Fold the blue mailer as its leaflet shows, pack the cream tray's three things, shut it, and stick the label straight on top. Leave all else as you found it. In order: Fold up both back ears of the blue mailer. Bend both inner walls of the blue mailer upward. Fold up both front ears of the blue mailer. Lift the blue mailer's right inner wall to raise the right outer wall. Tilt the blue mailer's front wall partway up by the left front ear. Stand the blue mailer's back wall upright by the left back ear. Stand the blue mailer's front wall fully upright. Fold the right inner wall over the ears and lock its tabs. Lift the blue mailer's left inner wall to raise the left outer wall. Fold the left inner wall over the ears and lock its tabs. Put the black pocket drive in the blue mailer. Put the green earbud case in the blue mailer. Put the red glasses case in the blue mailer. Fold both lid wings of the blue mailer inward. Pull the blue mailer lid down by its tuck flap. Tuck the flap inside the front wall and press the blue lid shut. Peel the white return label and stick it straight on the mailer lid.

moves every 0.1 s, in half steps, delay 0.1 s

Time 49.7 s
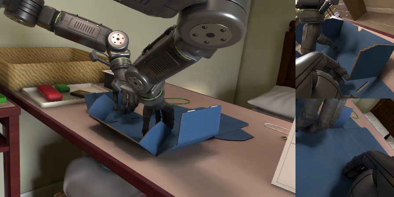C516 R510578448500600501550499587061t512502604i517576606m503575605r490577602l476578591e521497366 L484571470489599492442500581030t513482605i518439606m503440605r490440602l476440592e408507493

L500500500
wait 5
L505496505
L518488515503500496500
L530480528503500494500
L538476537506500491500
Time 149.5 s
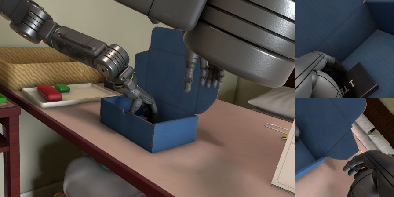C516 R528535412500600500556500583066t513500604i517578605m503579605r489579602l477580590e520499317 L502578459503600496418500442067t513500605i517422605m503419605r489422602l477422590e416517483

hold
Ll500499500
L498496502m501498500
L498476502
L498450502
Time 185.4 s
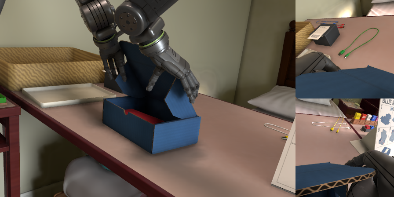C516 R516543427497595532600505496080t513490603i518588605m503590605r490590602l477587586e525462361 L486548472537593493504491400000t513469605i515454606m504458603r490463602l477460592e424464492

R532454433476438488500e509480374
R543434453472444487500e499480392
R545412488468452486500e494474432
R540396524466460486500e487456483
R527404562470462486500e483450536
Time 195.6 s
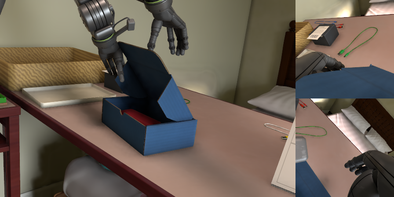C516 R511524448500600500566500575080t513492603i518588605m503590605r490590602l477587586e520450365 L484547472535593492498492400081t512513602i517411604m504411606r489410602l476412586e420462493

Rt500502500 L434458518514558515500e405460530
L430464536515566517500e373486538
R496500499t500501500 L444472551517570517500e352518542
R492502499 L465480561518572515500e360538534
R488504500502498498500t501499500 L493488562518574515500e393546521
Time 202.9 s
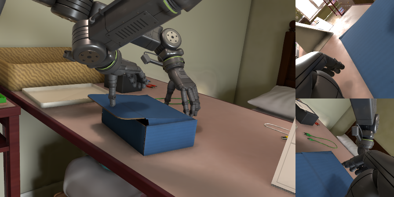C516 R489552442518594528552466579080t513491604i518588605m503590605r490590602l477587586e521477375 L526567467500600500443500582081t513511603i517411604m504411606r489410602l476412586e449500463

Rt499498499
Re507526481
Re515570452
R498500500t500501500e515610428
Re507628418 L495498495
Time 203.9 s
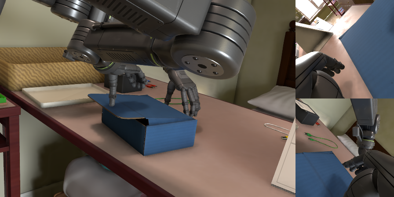C516 R489552443518594528551467579080t512490603i518588605m503590605r490590602l477587586e518512354 L526567467500600500443500582081t513511603i517411604m504411606r489410602l476412586e449500463

Re425620442
Re414616450
Re400612458
Re388606466
Re375598473
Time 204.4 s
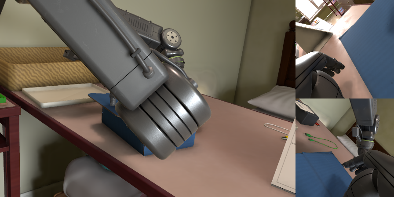C516 R489552443518594528551466579080t512490603i518588605m503590605r490590602l477587586e501535345 L526567467500600500443500582081t513511603i517411604m504411606r489410602l476412586e449500463

Re363588483
Re351578491
R498504498e356564498
R497512495505504495500e392542493 L490498490502502500500
R495518495507504493500e432522484 L481498482502504500500
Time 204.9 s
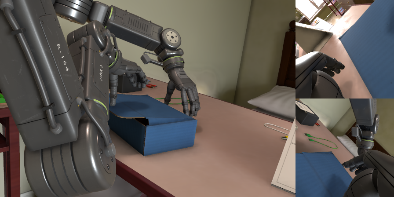C516 R489552443518594529551466579080t512490603i518588605m503590605r490590602l477587586e479548342 L526567467500600500443500582081t513511603i517411604m504411606r489410602l476412586e449500463

R491520494510504492500 L476496477500504500500
R491522494512502492500 L476498477500504500500
R491526494516502489500 L481498482
R495530495521500487500t501499500
R502536498523500486500
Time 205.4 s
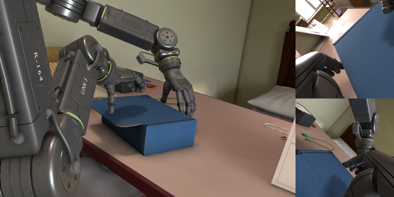C516 R488557442525590537550455574080t512490603i518588605m503590605r490590602l477587586e467551336 L522566463500600501445500584081t513511603i517411604m504411606r489410602l476412586e443500472

R508542501521500485500t502498499
R515544507519500487500t501499499
R519538509514498490500t500499499
R515528509509498494500t500499499
R509512506505500497500t499500500
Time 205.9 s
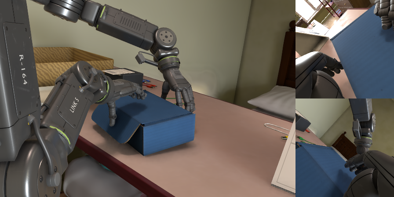C516 R490562443531583546547445569080t514484600i518588605m503590605r490590602l477587586e464551332 L522566463500600500445500584081t513511603i517411604m504411606r489410602l476412586e443500472

R500490500500500500500
R493466495496502501500t497503502
R485448491493500505500t497503501 Li501500500
R480434488491500506500t496503501
R474424487486500510500
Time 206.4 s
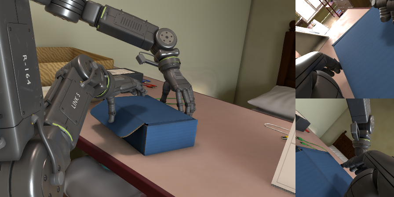C516 R489557442529585543548448571080t512484600i518588605m503590605r490590602l477587586e465551333 L522567463500600500445500584081t513511603i517411604m504411606r489410602l476412586e443500472

R468428486484500511500t499503502e517500540 Li501499500
R458450486484498509500t501503503e503502537
R455478488486498508500e493504525
R465492492t501502501 Le507496497
R481500494495500503500
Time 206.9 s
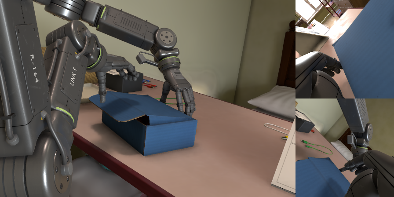C516 R482548439524591535551458575080t512488603i518588605m503590605r490590602l477587586e466552338 L522567463500600500445500584081t513511603i518411604m504411606r489410602l476412586e442500473

hold
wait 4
R498498498
L496496497
hold
hold
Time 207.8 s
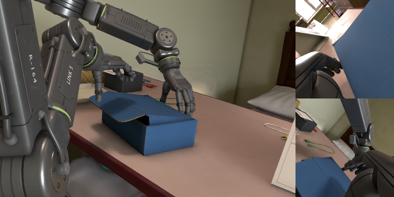C516 R481548439523591534551459576080t512489603i518588605m503590605r490590602l477587586e465552339 L522566463500600500445500584081t513511603i518411604m504411606r489410602l476412586e442499473

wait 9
Li500501500
hold
hold
hold
hold
Li501499499
Li501500500
Li500502501
Li500504502
Li500504501
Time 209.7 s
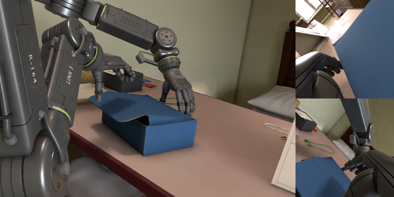C516 R481548439523591534551459576080t512489603i518588605m503590605r490590602l477587586e465552339 L522566463500600500445500584081t513511603i518412604m504411606r489410602l476412586e442499473

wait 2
Li500502500
Li500503501
Li500503501
Li500503501
hold
R498514500
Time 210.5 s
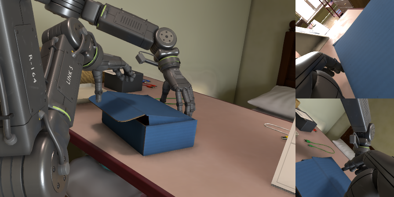C516 R481548439523591534551459576080t512489603i518588605m503590605r490590602l477587586e465552339 L522566463500600500445500584081t513511603i517420606m504411606r489410602l476412586e442499473

R496532499503500496500
R502544502505500497500
R507544505505500497500
R517532509505500497500 Li500499500
R524516512505500497500
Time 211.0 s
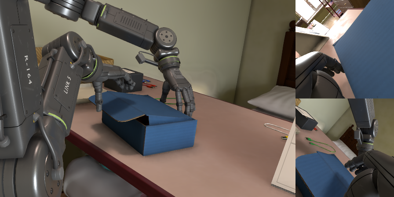C516 R482555440524590536550457575080t512489603i518588605m503590605r490590602l477587586e464552336 L522566463500600500445500584081t513511603i517420606m504411606r489410602l476412586e442499473

R528502515505500497500 Li500499500
R529492518507500495500 Li500498499
R531490518507500495500t498506502 L496498497500502500500i501498499
R531490518507500493500t497509503 Li502498499
R533490520507500493500t496511504 L497498495t501500500
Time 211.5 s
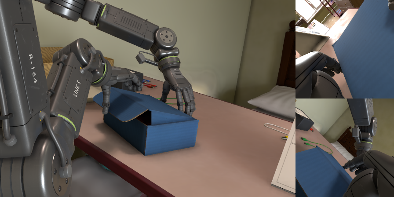C516 R487555443526588539550453573080t516482599i518588605m503590605r490590602l477587586e466551337 L522566463500600500445500584081t512511603i515418606m504411606r489410602l476412586e443499473

R535490521507500493500t495513505
R537492523t495513504 Li503499500
R537494523t495511503e533492520 Lt502501500i504500501
R537496523500500500500t495507501 Li504501501
R537498523498500502500t496504500 Lt502501500
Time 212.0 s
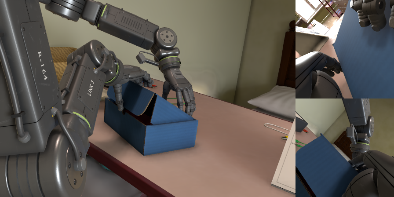C516 R495554448528586542548450571080t513491603i518588605m503590605r490590602l477587586e472550341 L522566463500600500445499584081t512511603i517417606m504411606r489410602l476412586e443499472

R529504519491500506500t496503500
R520512516479498513500t495503501 Lt502500500i502502500
R506518509472494519500
R495520503465490522500t497502501 Li502501500
R491514496459482523500 L502490502
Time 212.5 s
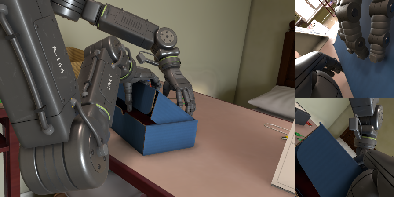C516 R499556451521592532551462577080t510490603i518589604m503590605r490590602l477587586e476549346 L522566463500600500445500584081t514511603i518419606m504411606r489410602l476412586e443499473

R490506490453476526500t499503500 L510478510
R487500494448472529500t499503501i501497501e632422546 L511456518t499500500i501501501
R491500494446476529500m500499501e680374549 L504436523i500498500
R501504492449484525500t499504501i502496502m501498501e677354546 L489422528500496500500i499493499
R506514489456492520500t499504501i503496502m501496501e620378542 L467416537500490500500i498493498
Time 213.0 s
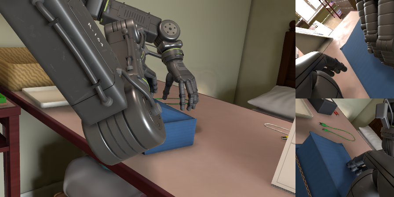C516 R496557450502600504542495591080t512488603i516591603m502593604r490590602l477587586e494539354 L524559466500600500446500584081t513511603i519418606m504411606r489410602l476412586e444497472

R508518491465498514500i503496502m501495502e567418532 L444422549500478500500i499494498
Ri501496501m500494502e533456522 L421436557498466500500
R499498494491500504500t501499500i500499500m499494502 L401452561498456500500e373452597
R494472491506500499500i499502499m499493501e521476494 L391464564498448500500e365452585
R490450488515500495500t502498499m499494501e529466483 L387470565498446500500e364452569
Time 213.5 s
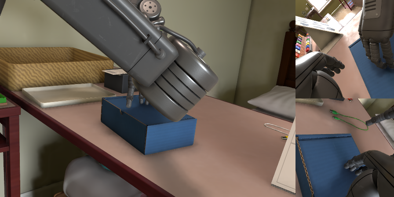C516 R497559448495599487540514591080t511491604i519587605m504589606r490590602l477587586e510523360 L511546477500600501430500572081t513511603i518411604m504411606r489410602l476412586e427486490

R488434486522500490500m499500500e534454480 L387472565498446500500
R488438488520500491500t501499500m500503500e532458479 L396474560498450502500
R491458492513500494500t500499500m500503499 L414478549498458502500
R497478495507500497500m500502499 L439484536500470502500
L464492520
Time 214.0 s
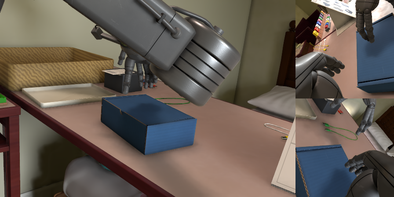C516 R495548447500600499541500591080t513489603i518589604m503589605r490590602l477587586e516515356 L490541490500600500409500542081t513511603i518411604m504411606r489410602l476412586e398476501

L484496507500492500500
hold
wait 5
L500498498
R501500496
hold
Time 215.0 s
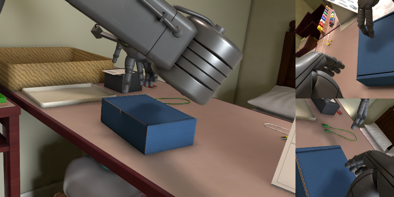C516 R495548447500600500541500591080t513490603i518589604m503589605r490590602l477587586e516515356 L488540491500600500408500538081t513511603i518411604m504411606r489410602l476412586e396476502

hold
hold
R498498498
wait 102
Lr500507501l500501501
Li501500500r500528498l501517506
Li502500500m501499500r501550478l504544499
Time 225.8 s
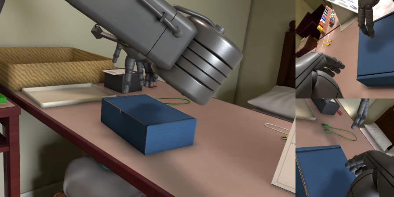C516 R495548446500600500541500591080t513490603i518589604m503589605r490590602l477587586e516515356 L488540491500600500408500538081t513511603i518411604m504411606r489414603l477413586e396476502

Lr502547458l506553476
Lr501526460l505535460
Lr501507477l501511468
Lr500500491l500500486
Lr500500496l500500495
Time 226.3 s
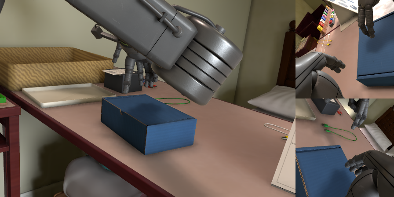C516 R495548446500600500541500591080t513490603i518589604m503589605r490590602l477587586e516515356 L488540491500600500408500538081t513511603i520411604m505410606r491466559l482467554e396476502

hold
hold
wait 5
R510496492500494500500t500510501i500490501m500494500r500494500l500495502e514480488 L488498512501492496500t500495501i500510501m501506499
R522494482500488500500t500515501i500485501m500489500r500489500l500491504e525464474 L472496532502480490500t500489501i500515501m501511499
R542488469500478500500t500515501i500485501m500488500r500488500l500489505e531454451 L448492562505462483500t500489501i500515501m500512500
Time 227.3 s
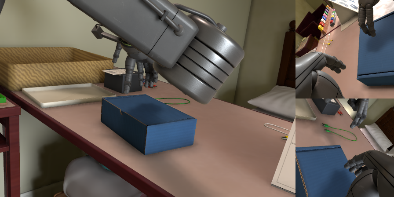C516 R496548446500600500539500592077t513495604i518583605m503586605r490587602l477583588e516515356 L487540492501600500407501536080t513508604i520417605m505413605r491466556l482468551e395476502

R558484458500470500500t500512500i500487500m500488500r500489500l500489502e532450433 L427488586506448477500t500487500i500513500m500513500
R575480446502460500500t500512500i500488500m500488500r500488500l500488501e527454416 L410486604507438471500t500488500i500513500m500512500
R589476437502454500500t500512500i500488500m500488500r500488500l500490500e521458408 L402486614506432467500t500488500i500512500m500512500
R596474432502450500500t500512500i500488500m500488500r500488500l499490500 L399486618506428465500t500487500i500512500m500512500
R600474431500448500500t500510500i500495500m500488500r500488500l499495500 L399484618506428465500t500489500i500505500m500512500
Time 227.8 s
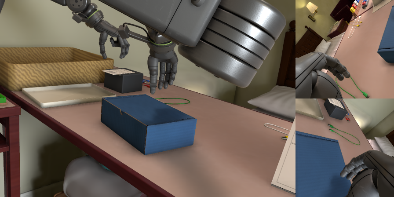C516 R509544437500600500515500599037t513515605i518562605m503567605r490567602l477564592e522505342 L472538512518598508402518499041t513489605i520438605m505433605r491466556l482468551e374475501

R602474431500448500500t500503500i500496500m500495500r500495500 L399486620506426465500t500490500i500505500m500507500
R600474431500450500500t500503500i500498500m500495500r500495500l500497500 L401486622506426465500t500497500m500505500
R591474437502454500500t500503499i500496500m500499500r500497500 L403486619508430467500t500497500i500502500m500503500
R579478443502458500500t501511497i499493498m500497499 L411484610508434469500t500497499i500502499r500500499l500499499
R561484456500466500500t500502500i500499500m500499500 L427486588507446475500t500490498i499505499m500505499r500500498l501499498
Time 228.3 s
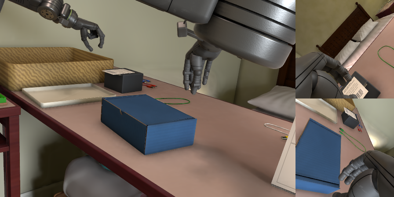C516 R529540423500600500481500598020t513523604i518555605m503557605r490557602l477558592e524498328 L453536537533591525421541454022t513479605i520445605m505444605r491466556l482468550e354480495

R545488467500474500500t500506498i500497499m500497499 L446490565506458481500t500498500i500501500m500501500r501500500l501500500
R526492480t499495502i500504501m500499501 L469494539t500495499i500502500m500503499r500500499l500500499
Rt500496501 L484496520503488494500t500504501i500497501m500498501r500500501l500500501
hold
hold
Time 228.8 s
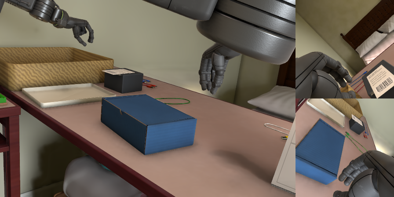C516 R537538418499600500467500594019t513524604i517555605m503556606r490556602l477558592e524496327 L444534548535587535438550439017t513475604i520446605m505445605r492466555l482467550e349481492

Lm500499500
hold
L505510497505498495500
L511528496512498488500
L521556494522498478500
L534584492534500468500
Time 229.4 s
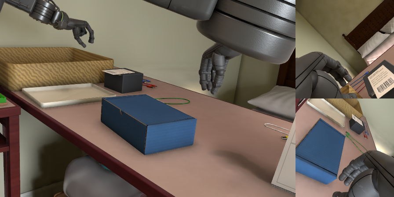C516 R537538418500600500467500595020t513523605i517556605m503556606r490556602l477558592e524496327 L445535549537585537440553440020t513477604i519445606m505444605r492466556l482467550e350482493

L545604488542502457500e584586521
L554612483547504452500e607610515
L558604484545506453500
L558586494535506464500
L552558507523504476500
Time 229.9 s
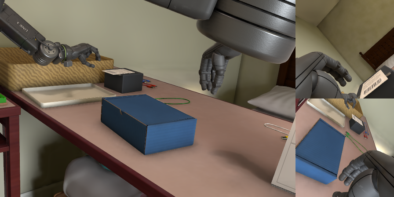C516 R537538418500600500467500595020t513523605i517556605m503556606r490556602l477558592e524496327 L454555549556560557458580458020t513477604i519445606m505444605r492466556l482467550e366498496

L545532520513500486500
L538512527
L533504530
L524498523
L514498515
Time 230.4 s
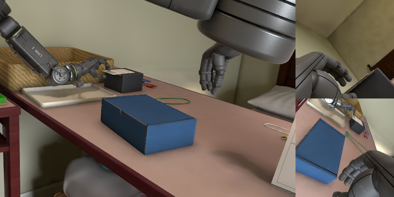C516 R537538418500600500467500595020t513523605i517556605m503556606r490556602l477558592e524496327 L464562553563547562467588467020t513477604i519445606m505444605r492466556l482467550e382511494

hold
hold
hold
hold
Lt500495500i500506500m500505500
hold
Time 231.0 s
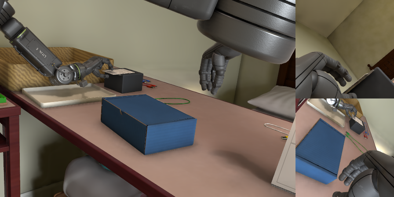C516 R537538418500600500467500595020t513523605i517556605m503556606r490556602l477558592e524496327 L466562555563547562467588467018t513476605i519446606m505445605r492466556l482467550e383511494

Lt500495500i500506500m500505500
Lt500495500i500507500m500505500
Lt500496500i500506500m500505500
Lt500496500i500507499m500505500
Lt500495500i500503499m500506500
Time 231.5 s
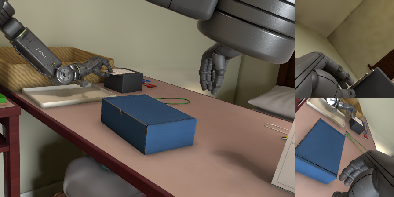C516 R537538418500600500467500595020t513523605i517556605m503556606r490556602l477558592e524496327 L466562555563547562467588467003t513469605i520454606m505453606r492466556l482467550e383511494

Lt500495500
Lt501489496i498507497m500504497r500500499l500500499
Lt502478489i497513495m499509493r500500497l500500498
L500500498t504470483i496517492m498515490l501500498
Lt503474485i495517492l501500498
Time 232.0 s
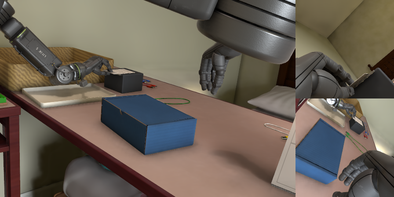C516 R537538418500600500467500595020t513523605i517556605m503556606r490556602l477558592e524496327 L466562555563546562467589467000t513466604i521456606m506455605r492466554l482467549e383511494

Lr500500498l501499498
Lt503475486r500500498
Lr500500498l500500498
Lr500500498l500500498
hold
Lr500500498l500500498
L499498496
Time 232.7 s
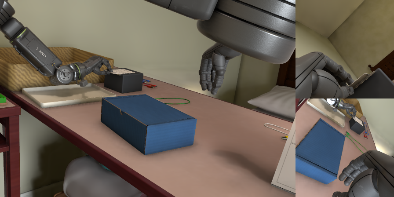C516 R537538418500600500467500595020t513523605i517556605m503556606r490556602l477558592e524496327 L466561555563546563468589467000t513465603i521456606m506455605r492466550l482466545e383511494

L499488496
L497472493t504475487r500499499l500499499
L494456491500502502500
L488438486500502502500
L483418483498502502500
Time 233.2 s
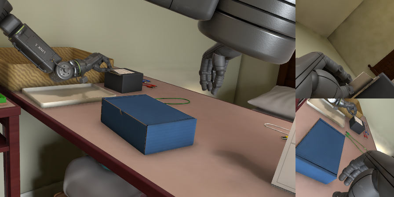C516 R537538418500600500467500595020t513523605i517556605m503556606r490556602l477558592e524496327 L465556554563547562467588467000t513464603i521458605m506457604r492466548l482466543e378507495

L481408480497500504500m498512492r500499499l500499499e441438514
L479400480497500504500e441434512
L481406480
L481416480498502502500
L487438483
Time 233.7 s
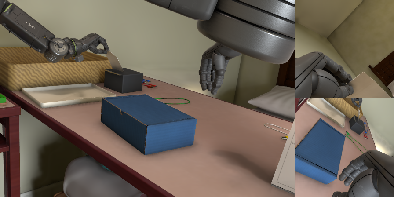C516 R537538418500600500467500595020t513523605i517556605m503556606r490556602l477558592e524496327 L462540551562549561465587465000t513464603i521458605m506457604r492465547l482465542e368497497

L492462490
L497482495500500500500
hold
hold
L498498498
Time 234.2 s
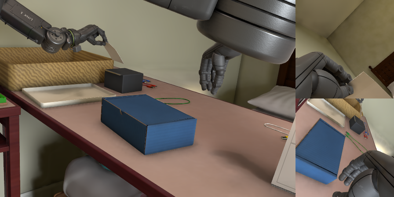C516 R537538418500600500467500595020t513523605i517556605m503556606r490556602l477558592e524496327 L460533549561550561464587465000t513464603i521458605m506457604r492465547l482465542e363492497

L499498494
L509500475500502500500
L519500451
L538500413500504500500
L552498379500506502500
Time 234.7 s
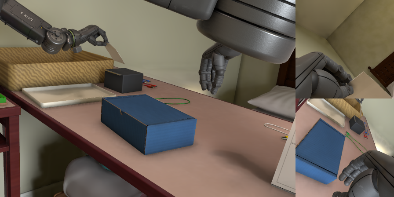C516 R537538418500600500467500595020t513523605i517556605m503556606r490556602l477558592e524496327 L463533543562550560464587465000t513464603i521458605m506457604r492465547l482465542e364493497

L563498355498508502500
L567498343498510502500e546528504
L570500338498510502500i494516492r499499500e560532505
L570500336500510502500e573540503
L570500336500510502500e580554494
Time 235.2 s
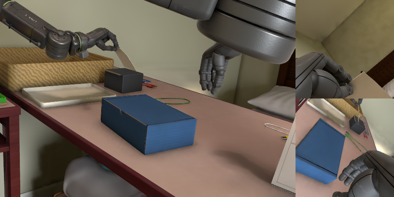C516 R537538418500600500467500595020t513523605i517556605m503556606r490556602l477558592e524496327 L477533512565551556461586466000t513464603i521458605m506456604r491464547l481465542e373499498

L571500334498510502500e579578480
L571498334498510502500e576602461
L568498336498508502500e574622438
L568498336498508502500e572634415
L568498338498508502500e570638393
